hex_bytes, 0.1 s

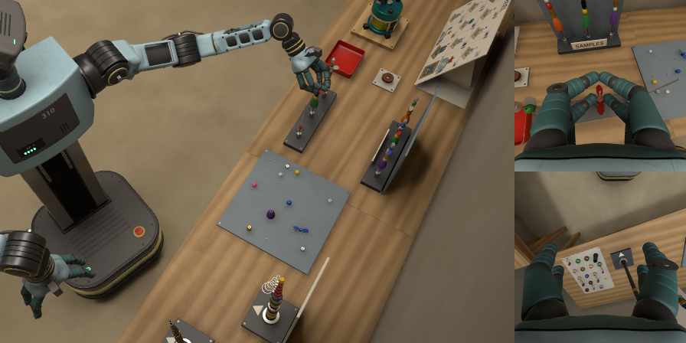R -373 1107 292, 0 100 0, 75 0 66, 112, tips 19 -66 131, 19 66 131, -19 66 131, -19 -66 131. L 254 1269 965, 59 64 -49, -63 0 -77, 0, tips 19 5 130, 19 -9 130, -19 -12 131, -19 12 131. Base. Camera 2239, 4 88 46, 100 -5 0

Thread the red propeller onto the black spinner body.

800800800800800800000800800800800800800800800800800800800800800800800800800D3880083E8048007CA8068007D8807800829807800800800
